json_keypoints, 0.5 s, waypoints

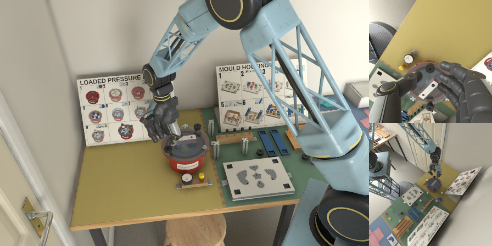R 684 -146 191, -1 0 -100, 97 -23 -1, 38, tips 0 -32 176, 30 30 178, 0 30 178, -30 30 178. Camera 137 536 974, 43 -64 -64, -85 -53 -4
{"arm": {"points": [685.1, -145.8, 311.1, 656.0, -139.6, 191.3, 712.7, -152.9, 191.0], "thumb": [0.0, -31.6, 175.8], "index": [30.3, 30.1, 177.8], "middle": [0.0, 29.9, 178.2], "ring": [-30.3, 29.9, 177.7]}}

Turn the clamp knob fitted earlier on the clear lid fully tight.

{"arm": {"points": [682.0, -144.6, 266.8, 657.2, -127.1, 147.1, 704.6, -162.0, 146.6], "thumb": [0.0, -31.7, 175.6], "index": [30.3, 29.6, 177.9], "middle": [0.0, 29.5, 178.3], "ring": [-30.3, 29.5, 177.8]}}
